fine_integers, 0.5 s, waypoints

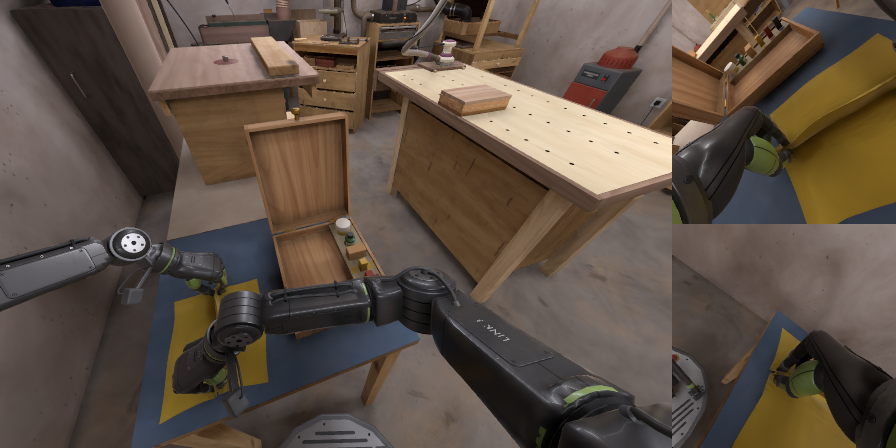R 224 234 16, 0 -1 -100, -29 96 -1, 0, tips 15 36 125, 17 50 125, 6 43 66, -10 40 59, -21 40 53. L 428 293 13, -1 1 -100, -29 96 1, 0, tips 16 -39 122, 17 -53 123, 6 -45 62, -10 -43 56, -22 -42 51. Base. Camera 102 0 579, 70 -1 -71, -2 -100 0
22377,23436,1592,4614,-31031,98,0,1460,3642,12463,1676,5032,12531,643,4343,6632,-952,3999,5900,-2117,4025,5333,42837,29309,1343,4554,-30982,-145,0,1562,-3874,12225,1676,-5293,12300,627,-4511,6236,-1008,-4274,5602,-2184,-4155,5056,0,0,0

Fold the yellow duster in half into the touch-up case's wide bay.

22680,22990,9065,4617,-31019,83,0,1863,6673,11171,2297,2072,10910,644,4394,6336,-1003,4139,5691,-2134,4190,5112,43212,28858,8846,4562,-30984,-157,0,1762,-6124,11298,2081,-3144,11275,620,-4446,6321,-1059,-4221,5663,-2150,-4155,5046,-1,7,0
